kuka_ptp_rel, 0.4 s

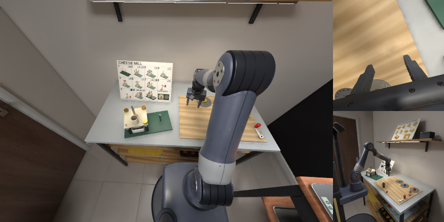R joints 1 35 85 0 60 11, 521 -9 117, 0 1 -100, 23 97 1, 63. Torso joints 521. Base. Camera 17 156 680, 62 2 -79, 3 -100 0

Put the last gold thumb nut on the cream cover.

PTP_REL {A1 12.49, A2 4.89, A3 -5.26, A4 -0.38, A5 0.55, A6 -21.56}
